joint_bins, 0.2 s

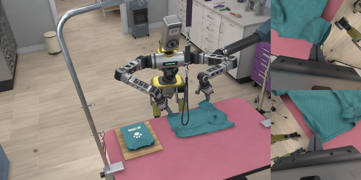R joints 104 37 -111 97 -63 48 -31, 483 -56 942, 9 52 -85, 98 -18 0, 2. L joints 104 46 -99 110 -83 104 -4, 398 234 973, -8 27 -96, -91 -41 -4, 2. Torso joints 376. Base. Camera 1964 -279 2189, -82 -1 -57, 5 100 -8

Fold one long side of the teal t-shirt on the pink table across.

128 123 130 118 130 132 127 3 131 126 131 116 123 128 108 8 128 128 128 128
